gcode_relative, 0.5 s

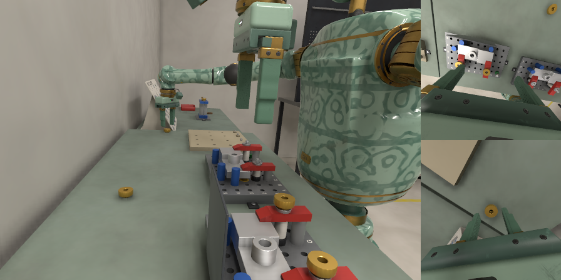R 586 -487 28, -1 0 -100, 62 78 0, 48. L 420 343 224, -1 -1 -100, 0 -100 1, 110. Base. Camera 514 703 269, -10 -96 -25, -99 9 6

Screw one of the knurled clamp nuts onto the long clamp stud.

T1 G91 G1 X1.9 Y-1.2 Z-19.1
